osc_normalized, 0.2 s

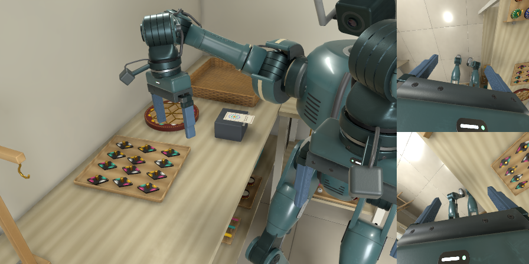R 422 -258 356, 4 14 -99, -17 -97 -14, 110. L 516 153 426, 0 0 -100, 0 -100 0, 110. Base. Camera 832 207 749, -60 -57 -56, -67 74 -4

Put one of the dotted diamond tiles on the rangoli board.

[0.258, -0.325, -0.129, 0.096, -0.013, -0.269, -1.00, 0.000, 0.000, 0.000, 0.000, 0.000, 0.000, -1.00, 0.000, 0.000, 0.000]
